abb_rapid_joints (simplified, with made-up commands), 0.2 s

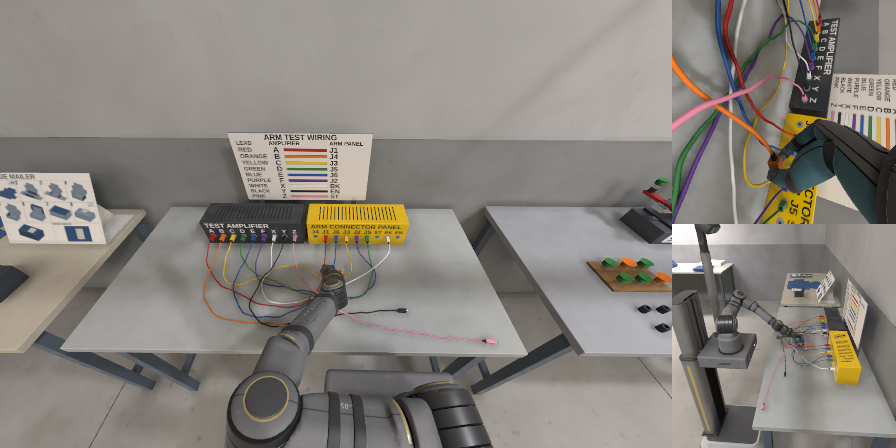R joints -97 75 -66 125 -23 -25 40, 482 165 70, 50 -49 -72, 69 72 0, 3, tips 13 27 104, 14 49 105, 6 37 54. Torso joints 584. Base. Camera 21 162 760, 71 2 -70, 3 -100 0
MoveAbsJ [-97.1,74.7,-66.0,125.1,-22.9,-24.9,40.2], v10, fine, tool0;
g_MoveTo 3.2;
Set_thumb [12.7,27.5,104.0];
Set_index [13.8,49.3,105.0];
Set_middle [5.9,37.3,53.7];
Set_torso [584.0];
Set_base [0.0,0.0,0.0];

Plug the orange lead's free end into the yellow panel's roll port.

MoveAbsJ [-89.4,77.1,-67.7,118.5,-27.2,-38.4,34.8], v200, fine, tool0;
g_MoveTo 0.3;
Set_thumb [13.7,37.0,101.2];
Set_index [15.0,40.5,101.9];
Set_middle [5.8,37.3,53.6];
Set_base [0.1,0.0,0.0];
